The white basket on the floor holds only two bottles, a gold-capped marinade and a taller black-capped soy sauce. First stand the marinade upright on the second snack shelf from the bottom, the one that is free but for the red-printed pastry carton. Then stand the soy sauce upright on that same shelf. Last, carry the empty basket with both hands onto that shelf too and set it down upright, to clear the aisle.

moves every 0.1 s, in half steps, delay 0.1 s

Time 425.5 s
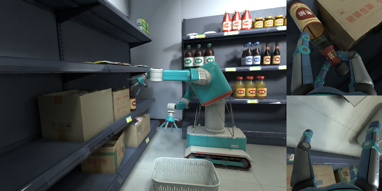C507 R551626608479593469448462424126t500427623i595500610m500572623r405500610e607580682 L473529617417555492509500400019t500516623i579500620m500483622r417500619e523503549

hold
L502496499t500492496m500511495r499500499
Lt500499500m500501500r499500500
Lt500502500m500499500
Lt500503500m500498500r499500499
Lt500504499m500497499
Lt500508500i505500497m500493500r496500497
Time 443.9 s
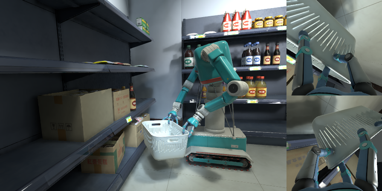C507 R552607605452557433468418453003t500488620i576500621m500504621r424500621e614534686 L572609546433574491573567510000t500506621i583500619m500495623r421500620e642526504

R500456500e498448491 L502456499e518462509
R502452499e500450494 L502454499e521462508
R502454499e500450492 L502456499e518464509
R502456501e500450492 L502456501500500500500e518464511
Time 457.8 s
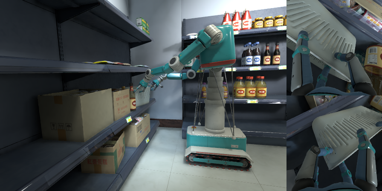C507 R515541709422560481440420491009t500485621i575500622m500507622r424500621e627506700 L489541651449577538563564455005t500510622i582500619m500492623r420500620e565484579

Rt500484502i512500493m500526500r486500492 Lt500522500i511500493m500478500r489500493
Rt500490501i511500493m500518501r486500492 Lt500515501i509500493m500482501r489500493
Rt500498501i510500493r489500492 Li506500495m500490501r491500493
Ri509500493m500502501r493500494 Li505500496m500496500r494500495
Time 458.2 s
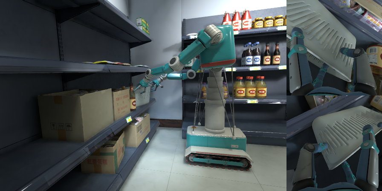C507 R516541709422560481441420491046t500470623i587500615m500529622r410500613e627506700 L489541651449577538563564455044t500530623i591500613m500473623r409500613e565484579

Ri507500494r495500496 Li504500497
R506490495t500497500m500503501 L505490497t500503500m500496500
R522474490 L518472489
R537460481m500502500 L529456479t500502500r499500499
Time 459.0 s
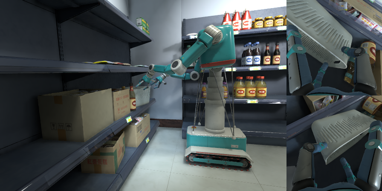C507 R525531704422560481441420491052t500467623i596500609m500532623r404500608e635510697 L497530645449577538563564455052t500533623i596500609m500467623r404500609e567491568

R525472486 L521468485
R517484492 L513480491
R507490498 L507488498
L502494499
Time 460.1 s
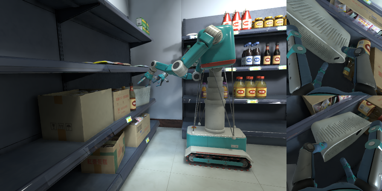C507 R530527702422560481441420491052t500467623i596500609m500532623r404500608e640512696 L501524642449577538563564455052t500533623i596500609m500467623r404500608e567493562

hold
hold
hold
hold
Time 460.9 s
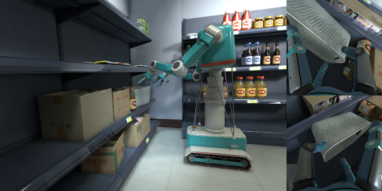C507 R530527702422560481441420491052t500467623i596500609m500532623r404500608e640512696 L501524642449577538563564455052t500533623i596500609m500467623r404500608e567493563

done
